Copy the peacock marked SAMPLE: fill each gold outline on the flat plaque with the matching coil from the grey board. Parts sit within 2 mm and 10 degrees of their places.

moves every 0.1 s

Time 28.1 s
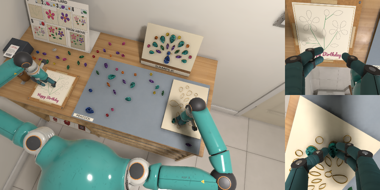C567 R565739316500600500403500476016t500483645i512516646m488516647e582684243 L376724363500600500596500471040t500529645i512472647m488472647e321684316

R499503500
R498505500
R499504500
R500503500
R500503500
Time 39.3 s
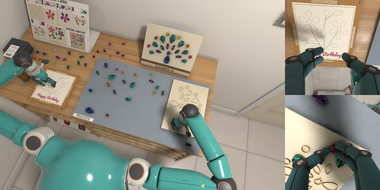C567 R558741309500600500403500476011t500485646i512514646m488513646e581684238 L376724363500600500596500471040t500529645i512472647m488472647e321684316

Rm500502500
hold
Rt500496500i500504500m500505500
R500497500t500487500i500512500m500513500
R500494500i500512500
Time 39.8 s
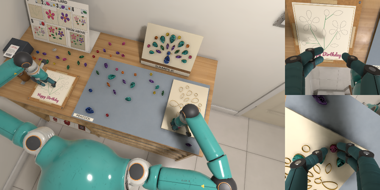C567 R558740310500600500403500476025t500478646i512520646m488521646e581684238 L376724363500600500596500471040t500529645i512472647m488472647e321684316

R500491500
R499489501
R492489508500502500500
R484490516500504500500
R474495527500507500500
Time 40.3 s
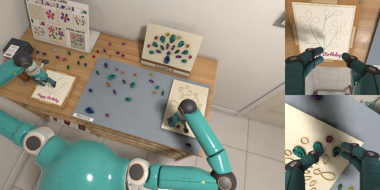C567 R553735314500600500402500480038t500472646i512527647m488527646e582684244 L376724363500600500596500471040t500529645i512472647m488472647e321684316

R466498535500510500500
R460500541500513500500e495496559
R457500544500514500500
R456499545501514500500
R456500545501515501500
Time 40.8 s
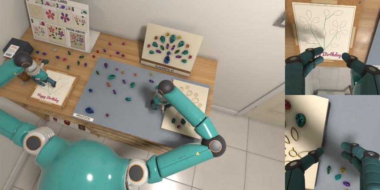C567 R530735337501600500400501505038t500472646i512527647m488527646e577682275 L376724363500600500596500471040t500529645i512472647m488472647e321685317

R457500545501515501500
R456500545500515500500e469496554
R455500545500515500500e464496551
R456500544501514500500e461499547
R458501542501514500500e460500541
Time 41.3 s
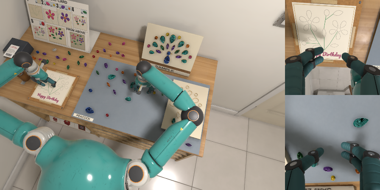C567 R506735362500600499405501532038t500472646i512527647m488527646e559681305 L376724363500600500596500471040t500529645i512472647m488472647e321684316

R463500538501514500500e461500534
R469502532501513500500e466501526
R475505525501511501500e472502520
R485508516501506501500
R493509508500503500500
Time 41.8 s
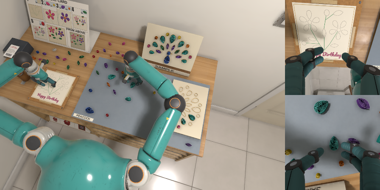C567 R493737375500600500413500549038t500472646i512527647m488527646e542682318 L376724363500600500596500471040t500529645i512472647m488472647e321684316

R498507503
hold
hold
hold
R500506500t500502500i500499500m500499500
R501513500t500505498i500496499m500496499
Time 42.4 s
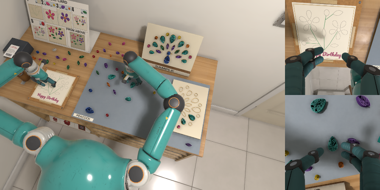C567 R493739376500600500413500550038t500472646i512527647m488527646e541683319 L376724363500600500596500471040t500529645i512472647m488472647e321684316

R501514500t500501500i500499500m500499500
R501511500t500504499i500497499m500497499
R500508500t500500501i500500501m500500501
R500505500t500504500i500497500m500497500
Rt500499501i500501501m500501501
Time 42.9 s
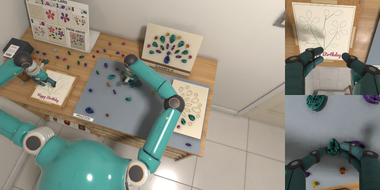C567 R493745376500600500413500550031t500476645i512524646m488524646e542686319 L376724363500600500596500471040t500529645i512472647m488472647e321684316

Ri500501500m500500501
Ri500501500m500501500
hold
R500500500t500505500i500496500m500495500
Ri500495500m500495500
Rt500506500m500495500
Rt500506500i500495500m500494500
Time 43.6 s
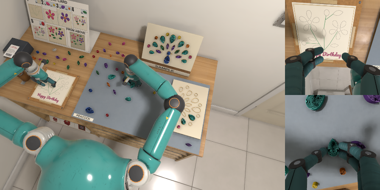C567 R493745376500600500413500550023t500480646i512521647m488520647e542686319 L376724363500600500596500471040t500529645i512472647m488472647e321684316

Rt500505500i500495500m500495500
Rt500501500i500495500m500499500
Rt500504498i500498499m500497498
Rt500507497i500497498m500495498
hold
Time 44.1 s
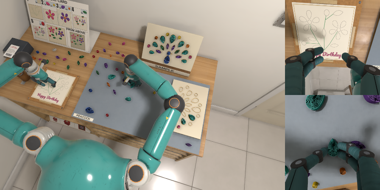C567 R493745376500600500413500550020t500482646i512519646m488519647e542686319 L376724363500600500596500471040t500529645i512472647m488472647e321684316

R500498500i500496499
R500495500
R499490500
R501487499
R507482498500501500500
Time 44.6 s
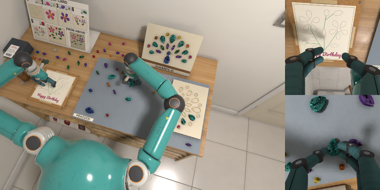C567 R493740375500600500413500550020t500482646i512519647m488519647e542685319 L376724363500600500596500471040t500529645i512472647m488472647e321684316

R517480495500504500500e510487490
R533484490501508500500
R548492485500511500500
R559497483500514500500
R562500482500515500500e537499465
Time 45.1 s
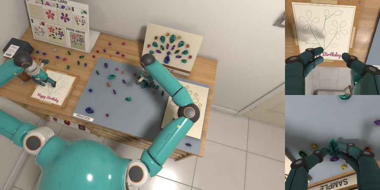C567 R517735369500600501425500566020t500482646i512519647m488519647e556682308 L376724363500600500596500471040t500529645i512472647m488472647e321684316

R563500481499516500500e533499464
R562499481499516500500e529502465
R563500481500515500500e526502465
R563500482500515499500e522502466
R563501481499516499500e518503469
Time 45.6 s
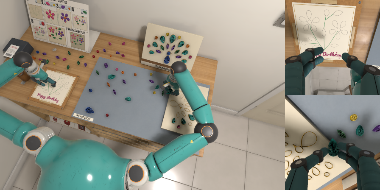C567 R551734359500600500447500585020t500482646i512519647m488519647e572682288 L376724363500600500596500471040t500529645i512472647m488472647e321684316

R562500482500515500500e515503471
R560500482500515500500e512502474
R555501484500515500500
R546503487500513499500
R537505489500511499500
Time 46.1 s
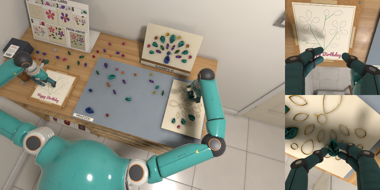C567 R581735350500600500472500596020t500482646i512519647m488519647e578684276 L376724363500600500596500471040t500529645i512472647m488472647e321684316

R523509493500507500500
R511511497500503500500
R504507499
hold
hold
R500500500
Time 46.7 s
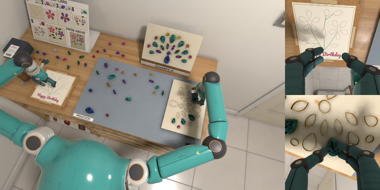C567 R585739348500600500476500597020t500482646i512519647m488519647e579685274 L376724363500600500596500471040t500529645i512472647m488472647e321684316

hold
R500502499500501500500
R501504498500502500500
R502505499
R501504500
R500503500
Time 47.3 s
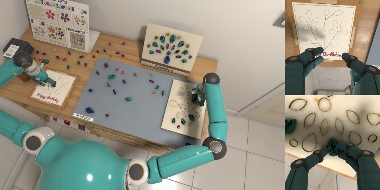C567 R586740348500600500478500598020t500482646i512519647m488519647e579686273 L376724363500600500596500471040t500529645i512472647m488472647e321684316

R500502500
R500502500i500495498
hold
hold
hold
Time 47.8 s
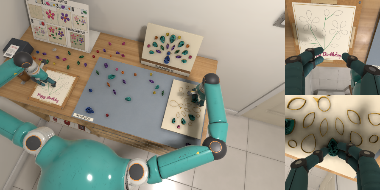C567 R586741348500600500478500597019t500482646i512518646m488519647e579686273 L376724363500600500596500471040t500529645i512472647m488472647e321684316

Rt500503499i500498499m500497499
Rt500501500i500500501m500500501
Rt500498500i500501500m500502500
Rt500497500i500503500m500503500
Rt500496499i500504499m500504499
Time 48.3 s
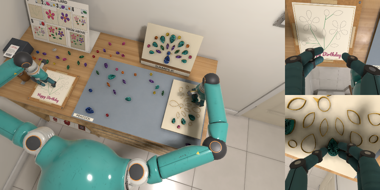C567 R586741348500600500478500597024t500480646i512521647m488521647e579686273 L376724363500600500596500471040t500529645i512472647m488472647e321684316

Rt500494500i500505500m500505500
Ri500503500m500503500
Rt500497500
R500498500
R500496500
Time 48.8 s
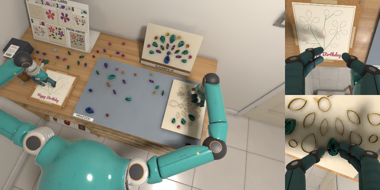C567 R586741348500600500478500597032t500475645i512524646m488524647e579686273 L376724363500600500596500471040t500529645i512472647m488472647e321684316

R500493500
R500489500
R499488494500501500500
R496489485500503500500
R493492471500506500500
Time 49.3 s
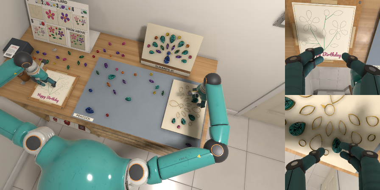C567 R585735343500600501481499598032t500475645i512524646m488524647e580685270 L376724363500600500596500471040t500529645i512472647m488472647e321684316

R489496458499509500500
R487499448499512500500
R486500442500515500500
R485500440500516500500
R484500439499516500500e494504443
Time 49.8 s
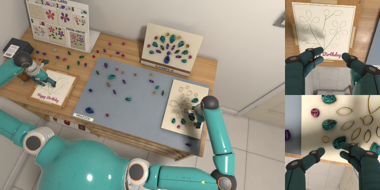C567 R577735314501600501506499600032t500475645i512524646m488524647e582684242 L376724363500600500596500471040t500529645i512472647m488472647e321684316

R484500441499516501500e491509445
R486501445499516501500e488511448
R488502452499515501500e485507454
R490504461499513501500e485506463
R493506473499510500500e489506475
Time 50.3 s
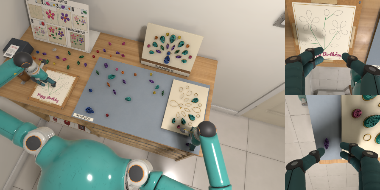C567 R570736288500600500533500595032t500475645i512524646m488524647e575689216 L376724363500600500596500471040t500529645i512472647m488472647e321684316

R496509484499506500500
R498509493
hold
hold
hold
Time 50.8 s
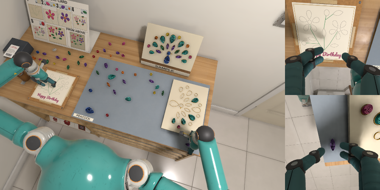C567 R570738285500600500536500593032t500475645i512524646m488524647e573690211 L376724363500600500596500471040t500529645i512472647m488472647e321684316

R500506500t500505500i500496500m500495500
R499512500
R499514499i500496500m500495500
R499511500t500501500i500499500m500498500
R500508500t500505499i500496499m500496499
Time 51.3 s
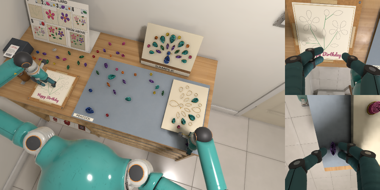C567 R569744285500600499535501594023t500479645i512520646m488519647e572689211 L376724363500600500596500471040t500529645i512472647m488472647e321684316

R500505500t500501500i500499500m500499500
Rt500504499i500497499m500496499
R500501500t500499500i500500501m500501500
Rm500501500
hold
Rt500503501i500496500m500496500
Ri500494500
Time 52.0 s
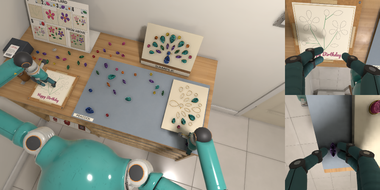C567 R569745285500600500535500594020t500481645i512518647m488518646e572689211 L376724363500600500596500471040t500529645i512472647m488472647e321684316

Rt500504500
Rt500505500i500495500m500496500
Rt500505500i500494500m500496500
Rt500505500i500494500m500496500
Rt500501499i500498499m500499500
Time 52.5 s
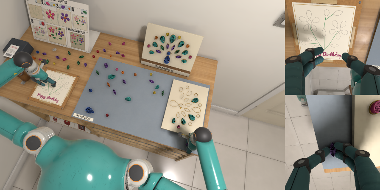C567 R569745285500600500535500594009t500486646i512512648m488513647e572689210 L376724363500600500596500471040t500529645i512472647m488472647e321684316

Rt500504498i500497498m500497499
R500500500t500506497i500496497m500496498
R500498500t500507497
R500495500
R500491500t500506498i500496499
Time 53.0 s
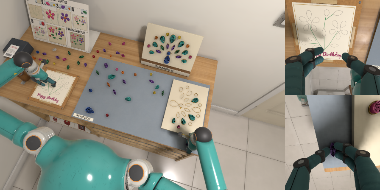C567 R569744285500600499535500593008t500487645i512511646m488512646e572689211 L376724363500600500596500471040t500529645i512472647m488472647e321684316

R500487501
R500482507500501500500
R501480516
R502485531500503500500
R503492546500505500500
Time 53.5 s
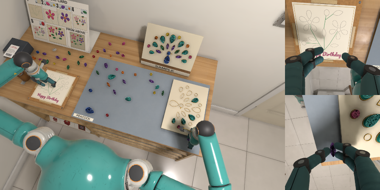C567 R570735292500600500538500593008t500487645i512511647m488512646e576687218 L376724363500600500596500471040t500529645i512472647m488472647e321684316

R503497557500506500500
R503499560500506500500
R503500558501506500500
R503501553501506500500
R502503544501505500500
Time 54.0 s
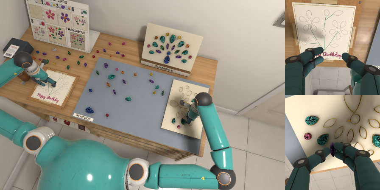C567 R571735323500600499548501588008t500487645i512512647m488512646e582684250 L376724363500600500596500471040t500529645i512472647m488472647e321684316

R502505534501504500500e498497533
R501508522501503500500
R501510510
R501508503
hold
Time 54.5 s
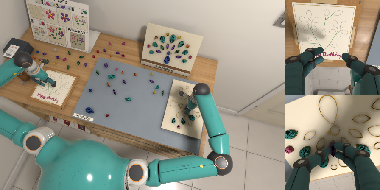C567 R572739333500600500552500586008t500487645i512512647m488512646e581684259 L376724363500600500596500471040t500529645i512472647m488472647e321684316

hold
hold
R500503500500502499500
R500505500500503499500
R500505500500502500500
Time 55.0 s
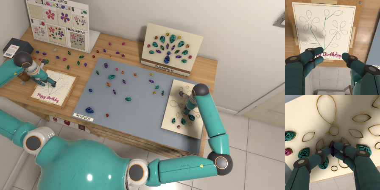C567 R572740333501600500554500584008t500487645i512512647m488512646e581684259 L376724363500600500596500471040t500529645i512472647m488472647e321684316

R500503500
R500502500
R500502500
R500502500
hold
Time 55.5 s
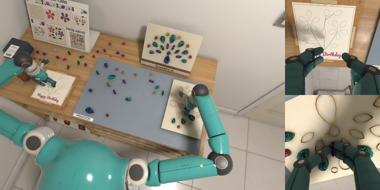C567 R572741333500600500554500584008t500487645i512512647m488512646e582684259 L376724363500600500596500471040t500529645i512472647m488472647e321684316

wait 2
Rt500503499i500498499m500498499
Rt500501500i500499500m500499500
Rt500498500i500502500m500502500
Rt500497500i500503500m500503500
Rt500496500i500504500m500504500
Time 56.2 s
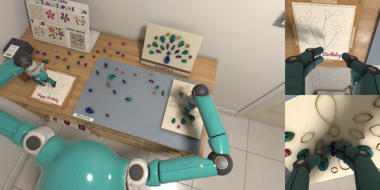C567 R572741333500600500554500584011t500485646i512513647m488514647e582684259 L376724363500600500596500471040t500529645i512472647m488472647e321684316

Rt500492500i500509500m500508500
Rt500490500i500511500m500509500
Rm500508500
Rt500493500
Rt500493500i500505500
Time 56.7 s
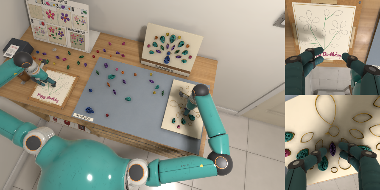C567 R572741334500600500554500584028t500478645i512522646m488524647e582684259 L376724363500600500596500471040t500529645i512472647m488472647e321684316

Rt500494501
Rt500496501i500504501
R500499500i500504501
R500497500i500502501m500499500
R500494500t500504499i500497499m500497499
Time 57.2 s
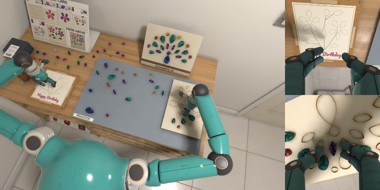C567 R572741333500600500554500584037t500472646i512526647m488525647e582684259 L376724363500600500596500471040t500529645i512472647m488472647e321684316

R500489500t500507498i500495499m500496499
R495487501t500501500i500499500m500501500
R486489503500499500500t500500501
R473492505500496500500t500498501
R461496509500494500500
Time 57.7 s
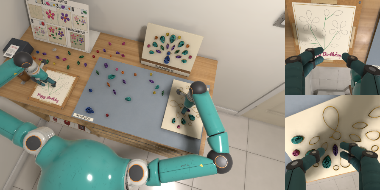C567 R566735335500600500552500585033t500474646i512524647m488524646e581683262 L376724363500600500596500471040t500529645i512472647m488472647e321684316

R451499511499492500500
R445500512500490500500
R443500512500490500500e489492532
R442500513500490500500
R441500513500490500500
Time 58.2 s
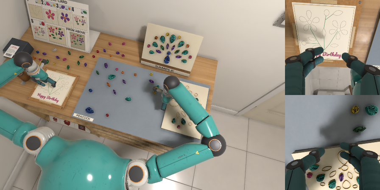C567 R536735341501600500536500593033t500474646i512524647m488525646e576680278 L376724363500600500596500471040t500529645i512472647m488472647e321684316

R442500512500490501500
R443500512500490501500
R443500513500489501500e472494540
R443500512500489500500
R448500511500490500500
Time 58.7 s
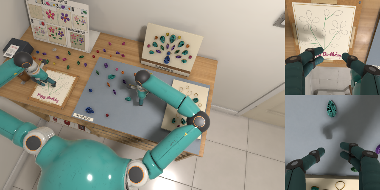C567 R504735348501600500517500599033t500474646i512524647m488525646e562678300 L376724363500600500596500471040t500529645i512472647m488472647e321684316

R456502509500491501500
R465504508500492501500
R475507506500494501500
R486509503
R494508501501499500500
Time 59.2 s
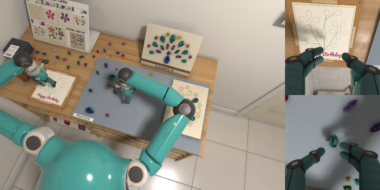C567 R487737351500600499505501600033t500474646i512524647m488525646e550680312 L376724363500600500596500471040t500529645i512472647m488472647e321684316

hold
R500501500
Re499496499
hold
hold
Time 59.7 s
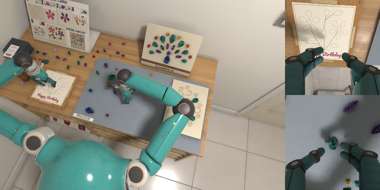C567 R487738351501600500504500600033t500474646i512524647m488525646e550679312 L376724363500600500596500471040t500529645i512472647m488472647e321684316

hold
R500507500t500502500i500499500m500499500
R499513500t500506498i500496499m500497499
R499514500t500502500i500499500m500499500
R500511500t500504499i500496499m500497499
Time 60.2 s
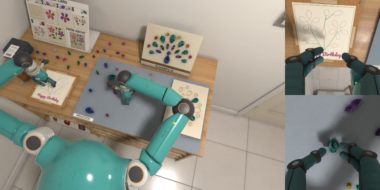C567 R486743351500600500504500600028t500478645i512522646m488523646e550681312 L376724363500600500596500471040t500529645i512472647m488472647e321684316

R500508500t500500501i500499500m500500501
R500505500t500499500i500500501m500499500
R500503500i500501501m500500501
hold
hold
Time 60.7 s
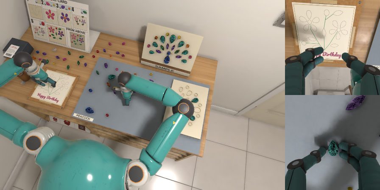C567 R486745351500600500504500600028t500477645i512522647m488522647e550682313 L376724363500600500596500471040t500529645i512472647m488472647e321684316

hold
Rt500504501i500494500m500494500
hold
Rt500504501i500494500m500494500
Rt500506500i500494500m500494500
Rt500506500i500494500m500494500
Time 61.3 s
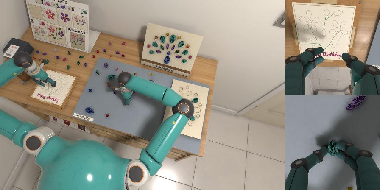C567 R486745351500600500504500600017t500481646i512516647m488516647e550682313 L376724363500600500596500471040t500529645i512472647m488472647e321684316

Rt500502499i500494499m500494499
Rt500504498i500497498m500497498
Rt500507497i500495498m500496498
R500499500t500509497i500497498
R500496500i500496498
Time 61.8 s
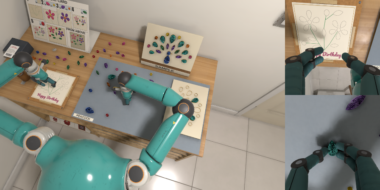C567 R487745351500600500504500600016t500482646i512515647m488515647e550682313 L376724363500600500596500471040t500529645i512472647m488472647e321684316

R500492500m500495498
R500489500
R504485500500499500500
R510480501500498500500
R523481502500495500500
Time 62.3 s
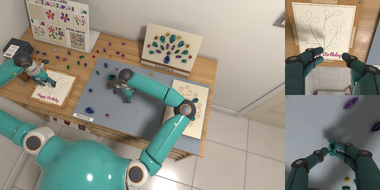C567 R490737352500600501502499600015t500483646i512515647m488515647e551680311 L376724363500600500596500471040t500529645i512472647m488472647e321684316

R540488504500490500500e523498479
R554495505499487500500e528502474
R560498506499485500500e529507472
R563500506500485500500e526507472
R563500506500484500500
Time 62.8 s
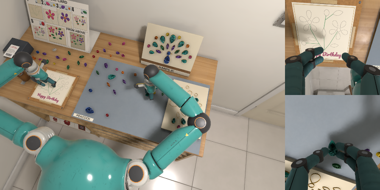C567 R520734355500600500477500597015t500483646i512515647m488515647e565681298 L376724363500600500596500471040t500529645i512472647m488472647e321684316

R563500505500484500500
R563501506500484500500
R562500506501484500500
R562500506501484499500e509503485
R561500506500484499500e505500490
